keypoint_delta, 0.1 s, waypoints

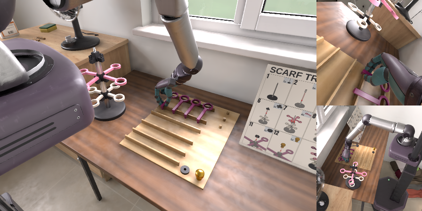R 9 520 694, -1 100 -3, -84 1 54, 9, tips 15 33 125, 24 58 126, 7 58 126, -10 40 66, -22 39 59. Base. Camera 563, -2 61 79, 100 3 0

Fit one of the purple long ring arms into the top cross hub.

R500501501492500503508500493t500510496i499496497m499497497r500500498l501500499 B500500500
